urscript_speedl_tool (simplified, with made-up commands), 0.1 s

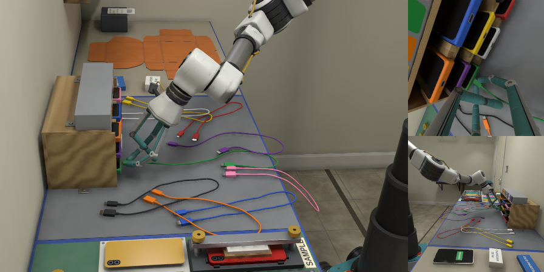R -152 705 1078, -55 83 -8, 83 56 5, 38, tips 0 54 154, 11 5 198, -10 5 198. Base. Camera 1596, 3 50 86, 100 -5 0

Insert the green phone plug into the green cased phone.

speedl(in_tool([-0.001, -0.013, 0.002, 0.00, 0.00, 0.00]), a=5)
rq_move(220)
set_thumb([0.000, 0.000, 0.000])
set_index([0.000, 0.000, 0.000])
set_middle([0.000, 0.000, 0.000])
set_base([0.000, 0.000, 0.00])
